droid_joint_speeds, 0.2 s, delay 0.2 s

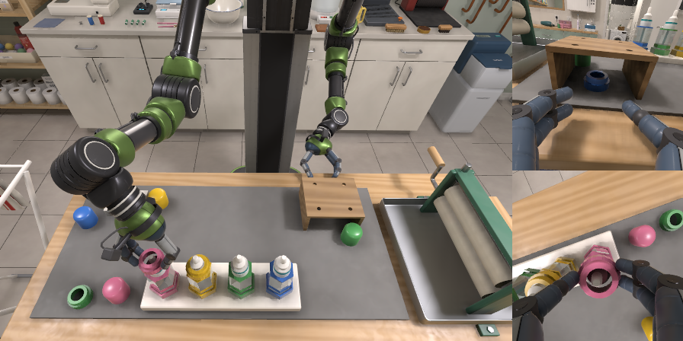R joints 12 42 69 40 -97 99, 738 -287 174, 17 -4 -98, -25 -97 0, 43, tips 0 -30 145, 12 30 146, -12 31 146. L joints -6 -41 108 106 -36 -18, 387 142 33, 98 0 -21, 0 -100 0, 59, tips 0 39 145, 12 -38 147, -12 -38 147. Torso joints 671. Base. Camera 988 -83 734, -66 1 -75, 0 100 2

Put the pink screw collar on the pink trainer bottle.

[0.00, 0.00, 0.00, 0.00, 0.00, 0.00, 0.78, 0.000, 0.000, 0.000, 0.000, 0.000, 0.000, 0.000, 0.000, 0.000, 0.00, 0.00, 0.00, 0.00, 0.00, 0.00, 0.53, 0.000, 0.000, 0.000, 0.000, 0.000, 0.000, 0.000, 0.000, 0.000, 0.000, 0.000, 0.000, 0.00]
